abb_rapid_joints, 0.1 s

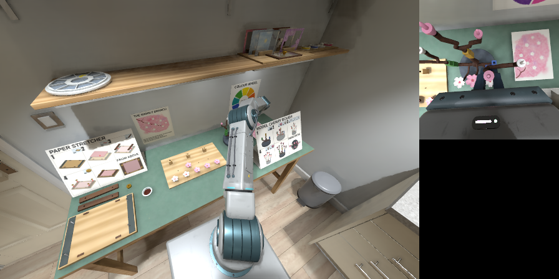R joints 28 63 -36 56 -116 -59 -76, 657 -463 205, 48 2 -88, 5 -100 0, 14. Torso joints 596. Camera -1 116 812, 66 -29 -69, -41 -91 0
MoveAbsJ [28.1,63.1,-36.4,56.1,-116.1,-59.4,-75.8], vmax, fine, tool0;
g_MoveTo 14.0;
Set_torso [596.2];

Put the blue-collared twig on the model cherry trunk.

MoveAbsJ [30.1,68.4,-36.0,48.4,-115.5,-59.3,-73.3], vmax, fine, tool0;
g_MoveTo 0.0;
